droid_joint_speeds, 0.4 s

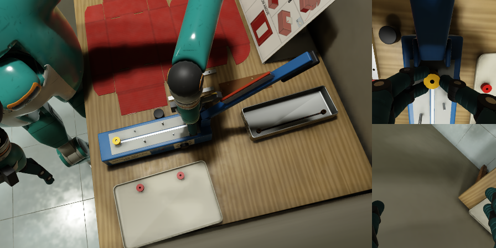R joints 121 41 -83 110 101 -107 -18, 392 -91 285, 20 -43 -88, -27 84 -48, 126, tips 0 -75 146, 12 74 147, -12 74 147. L joints 61 80 -55 116 -95 83 26, 407 315 97, 2 0 -100, 91 -41 1, 11, tips 0 15 145, 12 -14 146, -12 -14 146. Torso joints 475. Base. Camera 643 172 829, -30 17 -94, 58 81 -5

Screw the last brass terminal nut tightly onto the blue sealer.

[0.00, 0.00, 0.00, 0.00, 0.00, 0.00, 0.00, 0.00, 0.000, 0.000, 0.000, 0.000, 0.000, 0.000, 0.000, 0.000, 0.000, 0.00, 0.00, 0.01, 0.01, 0.00, 0.00, -0.55, 0.88, 0.000, 0.029, 0.010, 0.000, -0.023, 0.006, 0.000, -0.019, 0.006, 0.000, 0.000, 0.000, 0.000]
